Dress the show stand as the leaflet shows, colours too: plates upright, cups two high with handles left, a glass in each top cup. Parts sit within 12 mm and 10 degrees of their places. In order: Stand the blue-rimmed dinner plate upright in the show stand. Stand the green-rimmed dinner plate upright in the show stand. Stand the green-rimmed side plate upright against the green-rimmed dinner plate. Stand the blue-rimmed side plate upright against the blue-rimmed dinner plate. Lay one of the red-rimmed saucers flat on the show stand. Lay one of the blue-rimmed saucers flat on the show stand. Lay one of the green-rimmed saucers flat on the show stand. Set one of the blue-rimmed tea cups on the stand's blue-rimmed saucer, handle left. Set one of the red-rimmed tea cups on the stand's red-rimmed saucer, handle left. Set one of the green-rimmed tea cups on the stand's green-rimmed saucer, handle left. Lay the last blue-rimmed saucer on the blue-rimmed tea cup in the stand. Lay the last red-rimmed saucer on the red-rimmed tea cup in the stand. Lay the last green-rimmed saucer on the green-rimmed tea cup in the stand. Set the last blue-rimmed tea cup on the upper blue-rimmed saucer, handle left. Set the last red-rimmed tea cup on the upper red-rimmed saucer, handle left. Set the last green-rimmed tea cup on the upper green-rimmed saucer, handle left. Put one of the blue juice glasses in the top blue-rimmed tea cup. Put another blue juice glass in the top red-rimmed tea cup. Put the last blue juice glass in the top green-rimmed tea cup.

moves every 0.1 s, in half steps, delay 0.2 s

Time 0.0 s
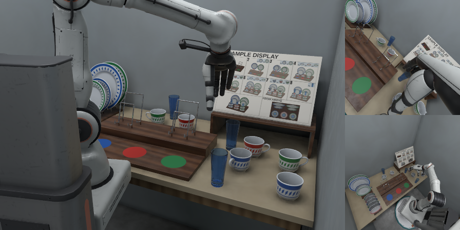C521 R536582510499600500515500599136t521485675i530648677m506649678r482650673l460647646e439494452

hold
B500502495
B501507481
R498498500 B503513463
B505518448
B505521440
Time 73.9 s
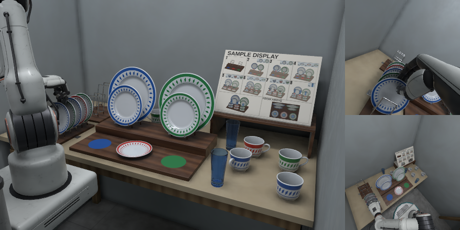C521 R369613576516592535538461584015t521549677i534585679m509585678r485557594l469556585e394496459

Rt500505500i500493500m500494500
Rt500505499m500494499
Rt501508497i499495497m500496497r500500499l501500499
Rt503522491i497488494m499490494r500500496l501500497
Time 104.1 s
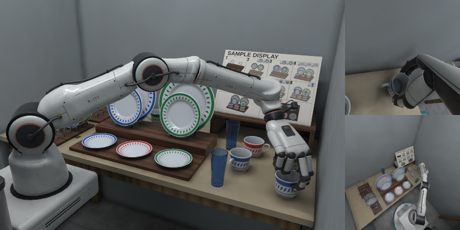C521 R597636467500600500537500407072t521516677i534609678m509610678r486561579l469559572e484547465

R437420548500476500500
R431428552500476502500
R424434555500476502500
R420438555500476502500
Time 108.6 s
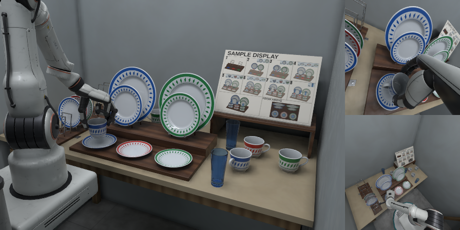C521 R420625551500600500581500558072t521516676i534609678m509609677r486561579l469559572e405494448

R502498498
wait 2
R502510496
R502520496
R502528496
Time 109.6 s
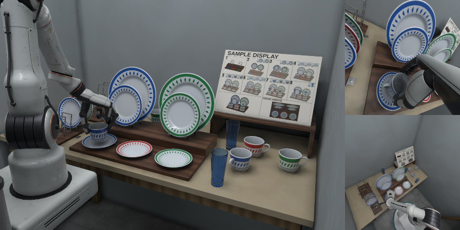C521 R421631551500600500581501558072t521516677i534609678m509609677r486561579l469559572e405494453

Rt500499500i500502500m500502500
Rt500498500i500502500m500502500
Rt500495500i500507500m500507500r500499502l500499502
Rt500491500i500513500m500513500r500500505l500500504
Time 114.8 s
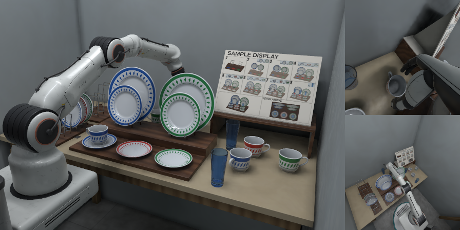C521 R518629603482598501598518497100t521506677i534626678m509627678r486557594l469555585e446542509

R500528498
R500524498t500502500i500498500m500497500
R500516498500500500500t500507500i500492500m500492500
R498510498t500511500i500489500m500488500
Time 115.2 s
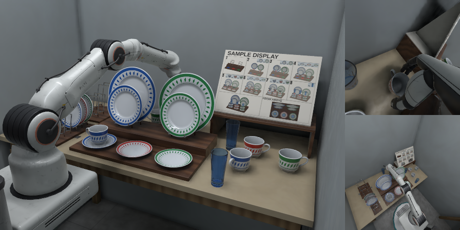C521 R517637603483599501598517495100t521506677i534626678m509627678r486557594l469555585e446544510

Rt500511500i500489500m500488500
Rt500510500i500488500m500488500
R500498498t500510500i500495500m500501500
Rt500501500i499500500m500499500
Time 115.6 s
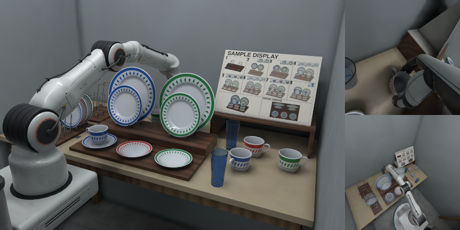C521 R517640603483599501598517495078t521516677i534615678m509615678r486557594l469555585e446545511

Rt501507499i499498499m500497499r500501498l501501498
Rt501511499i499493499m500492498r500500496l501501496
Rt501513499m500492498r500500496
Rt501515499i499491500m500491499r500500496l501501496
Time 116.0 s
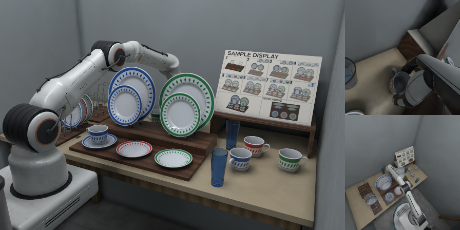C521 R517640603483599501598517495075t521518677i534613678m509614678r486557593l470555584e446545511

Rm500491499r500500496l501501496
Ri499491499r500500496
Rr499501496l500501497
Rr499501496l500501497
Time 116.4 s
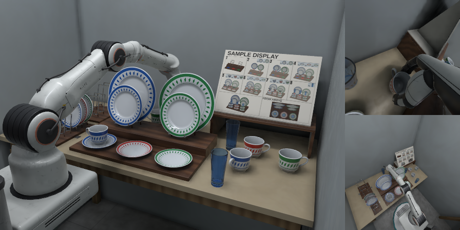C521 R517640603483599501598517495072t521519677i533612678m509612678r486557587l470557579e446545511

hold
Ri500492499r500501497l500501497
R498496498
hold
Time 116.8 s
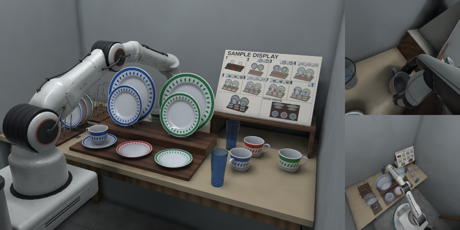C521 R517640603483599501598517495072t521518677i533611678m509612678r486558583l470558575e446545511

R498496498r500502499
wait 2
R500494498r499502499
R500486496500498500500
R496468496500494500500
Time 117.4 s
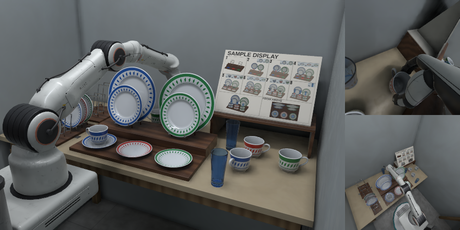C521 R517639603483599501598517495072t521518677i534611678m509612678r486560580l469559573e446545511

R492450495500488502500
R484426494502478502500
R479412492502470502500
R471402491502464502500
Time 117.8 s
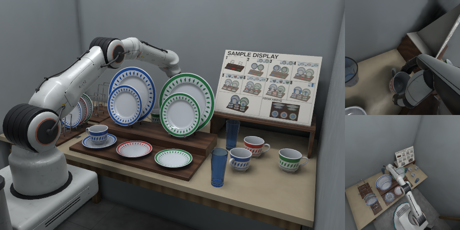C521 R516634603482598500598518500072t521518677i534611678m509612678r486561580l469559573e445541509

R465402491502462502500
R459402488502462502500
R457402486502462504500
R455402486502462504500
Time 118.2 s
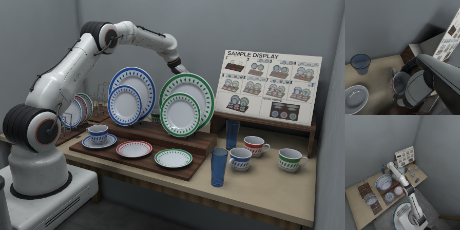C521 R510614601482598497595519525072t521518677i534611678m509612678r486561580l469559573e441527501

R455402484501462506500
R454404481501462506500
R456408478501462506500
R457416470501464506500
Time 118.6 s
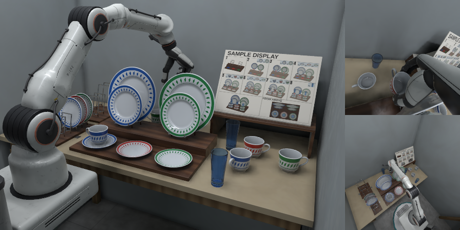C521 R501594598481598493583520551072t521518677i534611678m509612678r486561580l469559573e436516492

R458424460501464506500
R459436446504462504500
R460452434504462504500
R462476420504464502500
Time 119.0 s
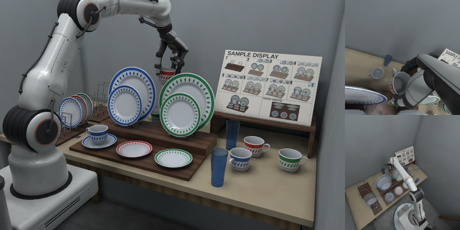C521 R491576592481598488565521573072t521518677i534611678m509612678r486561580l469559573e432508483

R464502412502464500500
R464530412502466498500
R464554416502470498500
R463574424500472496500
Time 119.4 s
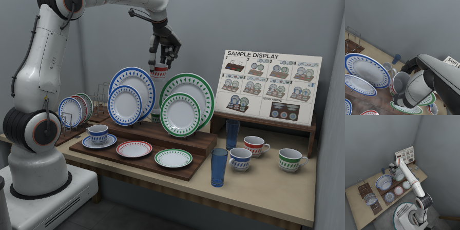C521 R483570576485598487542518589072t521518677i534611678m509612678r486561580l469559573e424500467

R466582432498476496500
R466584438498478498500
R466586438498478498500
R466586438498480498500
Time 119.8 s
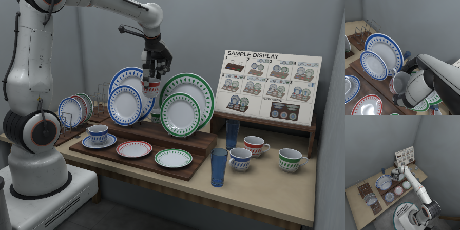C521 R476585560492599486523516596072t521518677i534611678m509612678r486561580l469559573e417495455

R464586438498480498500
R464584438498480498500
R466582438498480498500
R471580443498482498500
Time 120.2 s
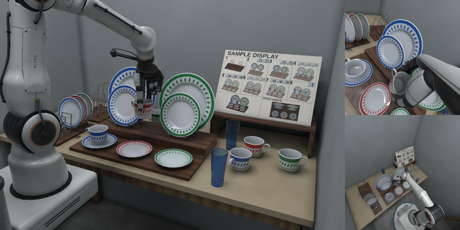C521 R469604547496599484508516598072t521518677i534611678m509612678r486561580l469559573e413494450

R476572453498482498500
R481554468498486500500
R490532481498492500500
R497514490
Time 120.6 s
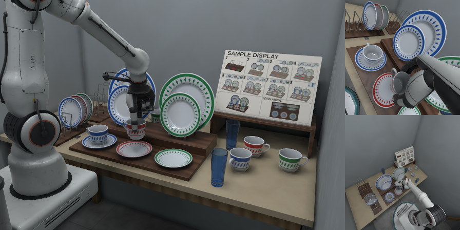C521 R463621535501599483494517598072t521518677i534611678m509612678r486561580l469559573e413494448

hold
hold
hold
R498506500502500500500
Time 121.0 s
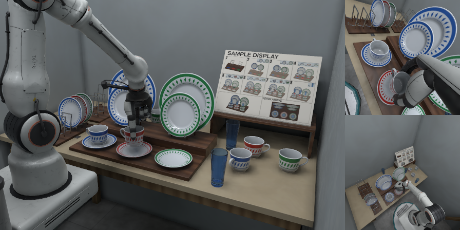C521 R461626532502598483490518598072t521518677i534611678m509612678r486561580l469559573e414494449

R498514500
R498524498504500500500
R500530498506500501500
R500526498506500501500
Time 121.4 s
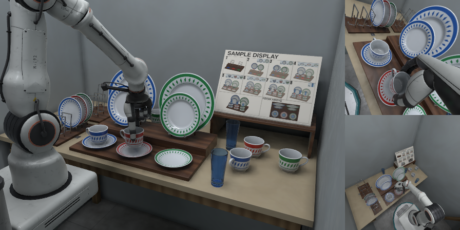C521 R461628532502599483490517598072t521518677i534611678m509612678r486561580l469559573e414495450

R500518498t501512499i499494499m500494498
R498510498t500504500i500498500m500498500
R498506500t500499500i500501500m500501500
R500502500t500499500i500501500m500501500
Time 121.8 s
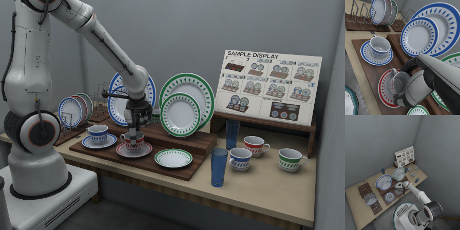C521 R461634532501599486490514599072t521518677i534612678m509612678r486561580l469559573e417495452

Rt500499500i500502500m500502500
Rt500498500i500503500m500503500
Rt500494500i500507500m500506500r500499502l500499502
Rt500490500i500511500m500511500r500500505l501498505
